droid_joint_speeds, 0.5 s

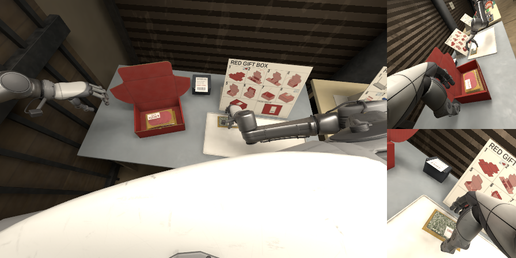R joints 21 60 -81 110 -11 -61 114, 461 -308 55, 4 5 -100, 95 -30 2, 84, tips 11 1 134, 25 101 136, 7 101 135, -11 102 131. L joints 46 79 -62 113 111 -37 -45, 552 292 280, 4 -13 -99, -31 94 -14, 49, tips 13 -18 134, 25 -84 135, 6 -84 135, -12 -84 131. Torso joints 931. Base. Head -14 65. Camera 113 -14 807, 41 -10 -91, -24 -97 0

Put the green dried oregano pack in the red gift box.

[-0.04, -0.08, -0.02, -0.13, -0.08, 0.04, 0.06, 0.19, 0.000, 0.000, 0.000, 0.000, 0.000, 0.000, 0.000, 0.000, 0.000, 0.000, 0.000, 0.000, 0.00, 0.00, 0.00, 0.00, 0.00, 0.00, 0.00, 0.52, 0.000, 0.000, 0.000, 0.000, 0.000, 0.000, 0.000, 0.000, 0.000, 0.000, 0.000, 0.000, -0.001, 0.000, 0.000, 0.000, 0.00, 0.00]
